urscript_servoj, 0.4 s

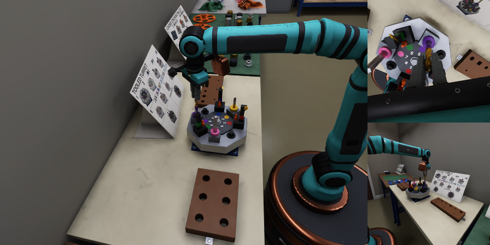R joints 0 3 90 0 87 137, 685 2 1025, 0 -1 -100, 68 -73 0, 12. Camera 557 710 1573, 19 -70 -69, -98 -19 -7
servoj([-0.0052, 0.0439, 1.5743, -0.0066, 1.5211, 2.3973])
rq_move(227)

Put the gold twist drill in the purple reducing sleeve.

servoj([-0.0051, 0.0433, 1.5964, -0.0072, 1.5002, 2.3975])
rq_move(255)
